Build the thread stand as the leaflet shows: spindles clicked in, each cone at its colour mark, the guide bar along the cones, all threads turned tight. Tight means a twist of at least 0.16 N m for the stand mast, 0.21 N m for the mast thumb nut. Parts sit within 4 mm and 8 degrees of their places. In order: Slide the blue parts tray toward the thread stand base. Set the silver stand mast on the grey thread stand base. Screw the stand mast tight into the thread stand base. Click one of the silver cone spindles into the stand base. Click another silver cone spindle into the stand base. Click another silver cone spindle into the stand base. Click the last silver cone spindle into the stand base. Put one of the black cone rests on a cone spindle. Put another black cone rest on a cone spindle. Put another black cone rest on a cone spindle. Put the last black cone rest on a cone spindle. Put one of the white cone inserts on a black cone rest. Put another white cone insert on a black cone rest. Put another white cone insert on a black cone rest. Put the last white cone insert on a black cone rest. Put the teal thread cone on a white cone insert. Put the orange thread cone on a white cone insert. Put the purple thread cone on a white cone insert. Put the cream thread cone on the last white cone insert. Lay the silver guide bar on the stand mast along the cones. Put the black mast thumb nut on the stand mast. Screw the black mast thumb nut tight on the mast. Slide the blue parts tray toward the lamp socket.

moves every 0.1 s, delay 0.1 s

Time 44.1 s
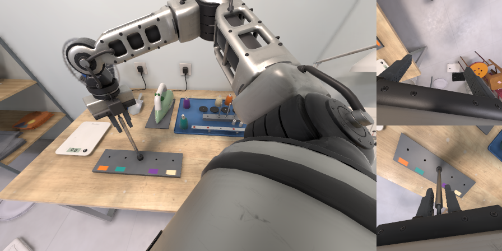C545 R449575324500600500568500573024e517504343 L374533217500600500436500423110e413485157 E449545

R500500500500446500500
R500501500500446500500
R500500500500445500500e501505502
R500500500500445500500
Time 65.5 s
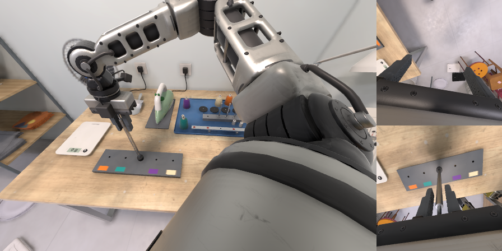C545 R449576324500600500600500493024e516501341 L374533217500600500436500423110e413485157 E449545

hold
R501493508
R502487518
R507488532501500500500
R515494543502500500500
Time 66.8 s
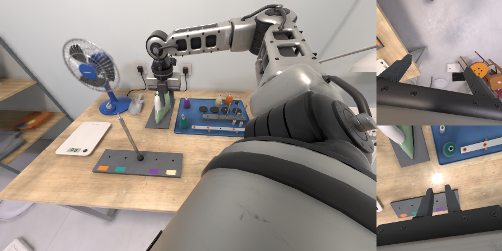C545 R484577359500600507600501493024e553514346 L374533217500600500436500423110e413485157 E449545

R548511525502500499500
R548511525502500499500
R548510525503500499500
R549509525503500500500
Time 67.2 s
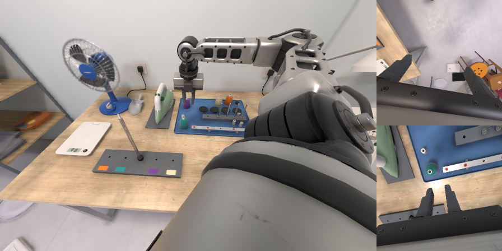C545 R506582370501599510600500493024e571524340 L374533217500600500436500423110e413485157 E449545

R548510526502500500500
R548510526502500499500
R548510525503500499500
R548510525
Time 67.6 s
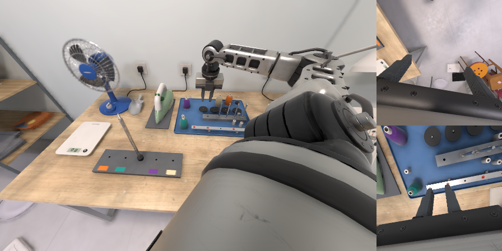C545 R527586382501599513600500493024e583533332 L374533217500600500436500423110e413485157 E449545

R546510524502500500500
R542511522502500500500e510511488
R529513515502500499500
R515515508
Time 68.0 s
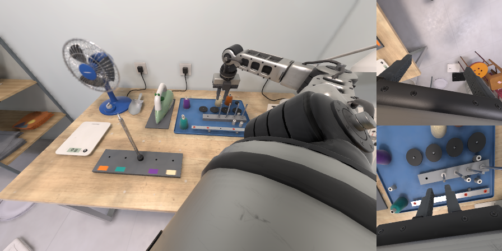C545 R546591391501599516600500493024e589538325 L374533217500600500436500423110e413485157 E449545

R506511503
hold
hold
hold
hold
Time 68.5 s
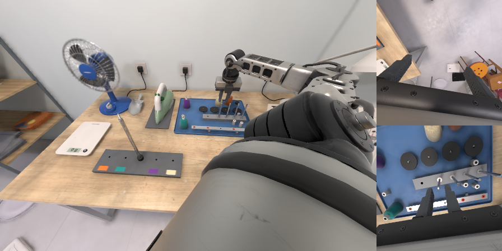C545 R549595393501599517600500494024e590539324 L374533217500600500436500423110e413485157 E449545

R500509501
R499518501
R499521501
R499519500
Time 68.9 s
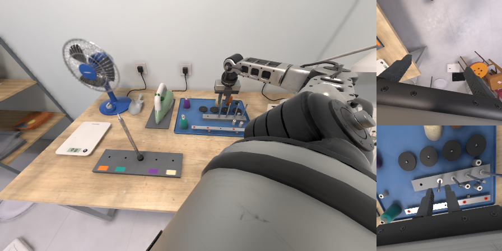C545 R549600393502599517600500494024e589538325 L374533217500600500436500423110e413485157 E449545

R499511500
hold
R500500500
R500500500500500500476
R500500500
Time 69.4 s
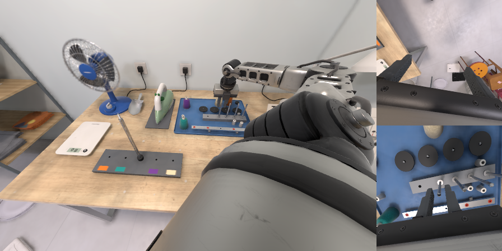C545 R548604393502599517600500494024e589537326 L374533217500600500436500423110e413485157 E449545

hold
hold
hold
hold
R499490498
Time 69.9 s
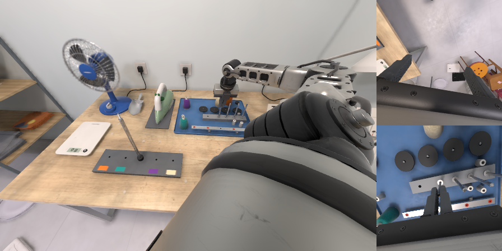C545 R548604393501599517600500494005e589537326 L374533217500600500436500423110e413485157 E449545

R495482495
R485485485
R475492475
R468495467
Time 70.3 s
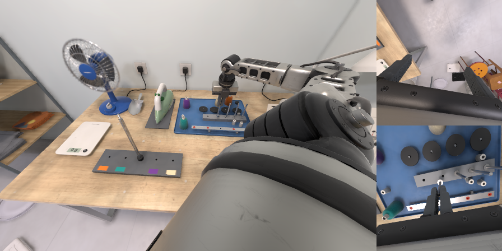C545 R544598388502598517600500494005e590538325 L374533217500600500436500423110e413485157 E449545

R464495463
R461495464e495498506
R458496466e488495513
R454497471e480488521
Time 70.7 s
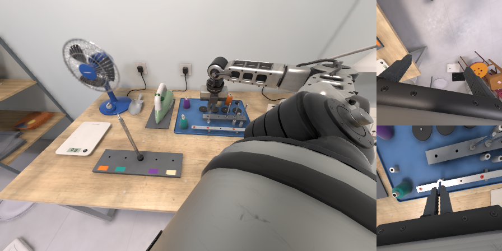C545 R527596373502598517600499493005e589537326 L374533217500600500436500423110e413485157 E449545

R452498477e472481526
R449499483e463478529
R447499488500500501500e455480530
R447500492e450483526
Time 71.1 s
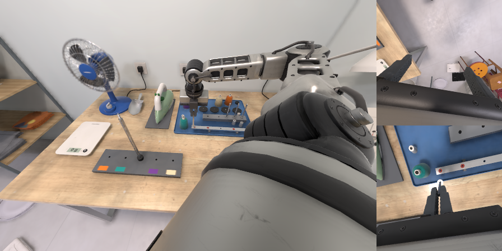C545 R506595364502599517600499493005e576529337 L374533217500600500436500423110e413485157 E449545

R446501494e446485522
R446500495e445487517
R446500495e446490512
R446500495e445491507
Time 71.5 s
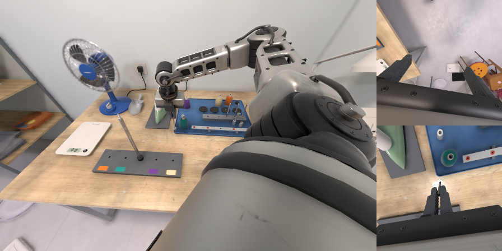C545 R482595361502599517600499493005e553522347 L374533217500600500436500423110e413485157 E449545

R447500494e445494503
R447500494e446498499
R447501493e446501495
R448501489e450505492
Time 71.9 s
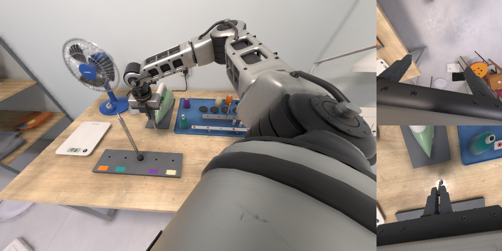C545 R458596359502599517600499493005e529519349 L374533217500600500436500423110e413485157 E449545

R449501483e451504488
R452503476
R456503471
R460504466
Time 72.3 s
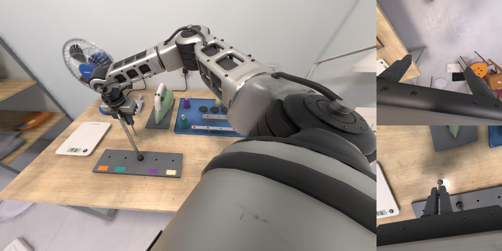C545 R436597350502599517600499493005e507521344 L374533217500600500436500423110e413485157 E449545

R462504463
R465505462
R467504464
R474503471
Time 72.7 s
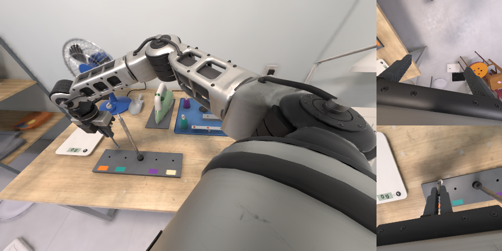C545 R420599334502599517600500493005e490525334 L374533217500600500436500423110e413485157 E449545

R482502480
R491501490
hold
R500500500
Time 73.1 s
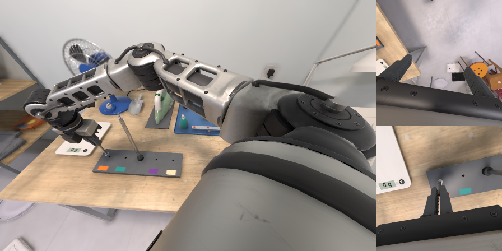C545 R413600326501599517600500493005e481527327 L374533217500600500436500423110e413485157 E449545

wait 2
R500503500
R500507500
R500508500
R500507500
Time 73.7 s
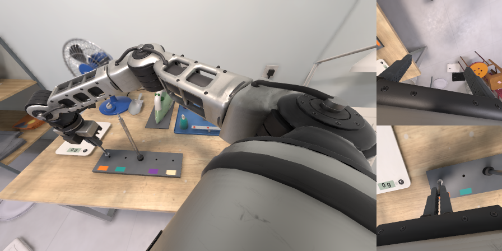C545 R413601326501599517600500493005e481528327 L374533217500600500436500423110e413485157 E449545

hold
R500502499
hold
hold
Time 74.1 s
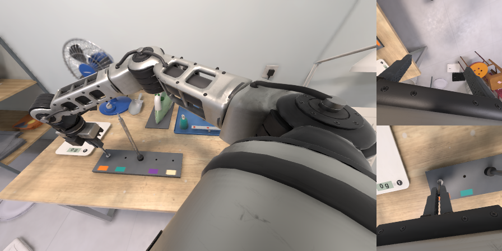C545 R413603326501599517600500493005e481529326 L374533217500600500436500423110e413485157 E449545

R500505500
R500510500
R500512500
R500512500
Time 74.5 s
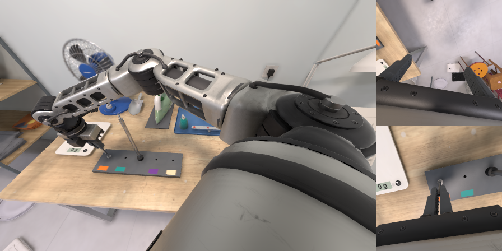C545 R413605326501598517600500493005e481530326 L374533217500600500436500423110e413485157 E449545

R500512500
hold
R500508499
R500503499
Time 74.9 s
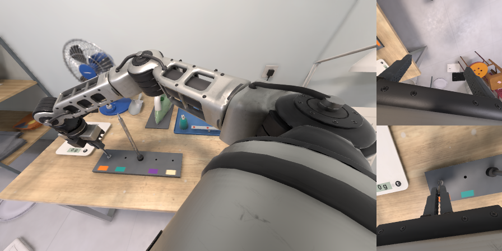C545 R412605327501598518600500493005e480530326 L374533217500600500436500423110e413485157 E449545

R500500499
R500496499
hold
hold
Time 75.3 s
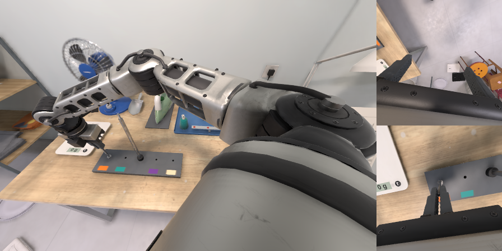C545 R413605326501598517600500493005e481530326 L374533217500600500436500423110e413485157 E449545

hold
R499496499500500500516
hold
hold
hold
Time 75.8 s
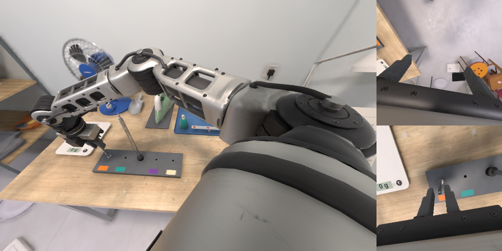C545 R413604326501598518600500493021e480529326 L374533217500600500436500423110e413485157 E449545

hold
hold
R501500500
hold
hold
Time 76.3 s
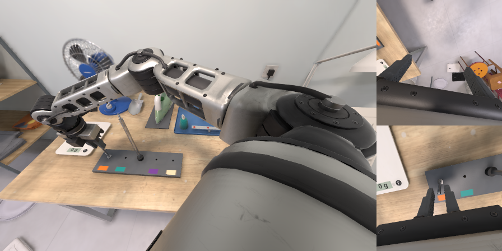C545 R413604326501598517600500493021e481529326 L374533217500600500436500423110e413485157 E449545

R500494507500501500500
R502488516
R507487529500502500500
R515490539500503500500
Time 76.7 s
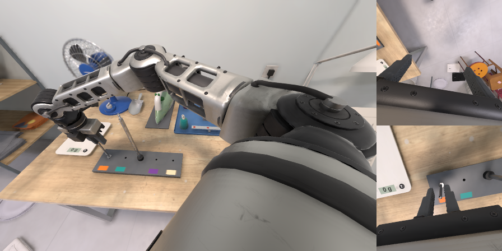C545 R414601331502598517600500492021e482528327 L374533217500600500436500423110e413485157 E449545

R526492540500504500500
R536493535500504500500
R544495528500504500500
R548497521500504500500e544487524
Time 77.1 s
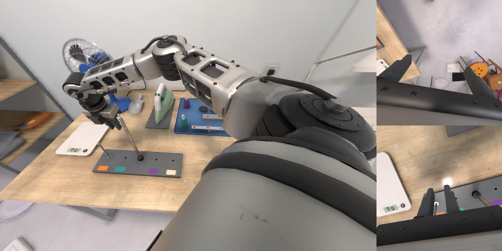C545 R427597347502598517599500486021e493525336 L374533217500600500436500423110e413485157 E449545

R550498517500504500500
R550497516500503499500
R550497517500503499500
R551498517499504499500
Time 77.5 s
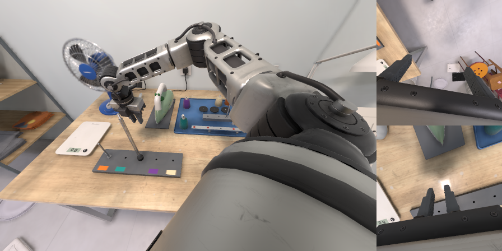C545 R449596355503598518598500481021e513520346 L374533217500600500436500423110e413485157 E449545

R551498517499504500500
R550498517500503500500
R550498517500503499500
R550498517500504499500
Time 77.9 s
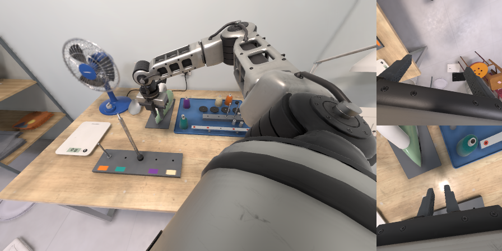C545 R471595363504598517597500476021e536520349 L374533217500600500436500423110e413485157 E449545

R550497517500504500500
R550497517500504500500e545505490
R551498517500503499500e543506487
R550498517500503499500
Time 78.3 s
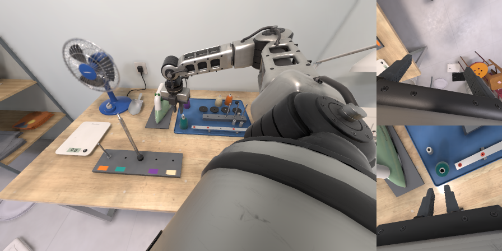C545 R493594370505598517596501470021e557523346 L374533217500600500436500423110e413485157 E449545

R550498517500504499500
R550497517500504500500
R550497517500503500500
R550498517500503499500
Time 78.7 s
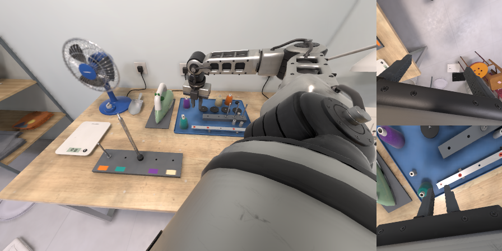C545 R516592377505599516594500466021e575528338 L374533217500600500436500423110e413485157 E449545

R550498517500504499500
R550498517500504500503
R551498517500504500500
R550498517500503499500e515511483
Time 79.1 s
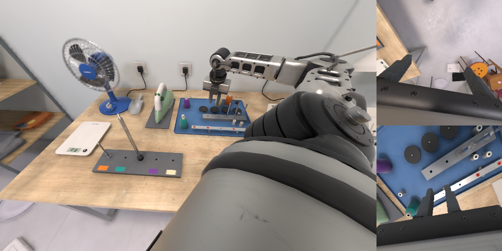C545 R538591385506599516592500461024e587534328 L374533217500600500436500423110e413485157 E449545

R546498516501503499500e511511486
R540499514501503500500
R528506510500502500500
R515512505500502499500
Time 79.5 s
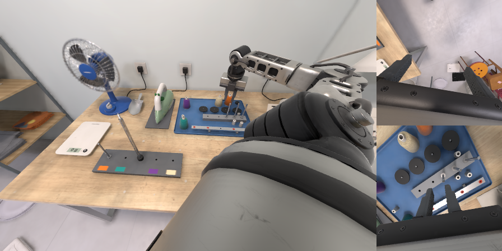C545 R557591391507599516590501457024e592539322 L374533217500600500436500423110e413485157 E449545

R506509502
hold
hold
hold
R500509500
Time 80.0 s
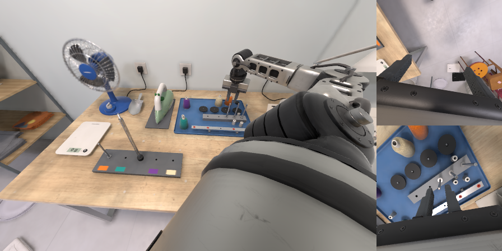C545 R560594392508598516589500455024e592539321 L374533217500600500436500423110e413485157 E449545

R500518500
R500521500
R499519500
R499512500
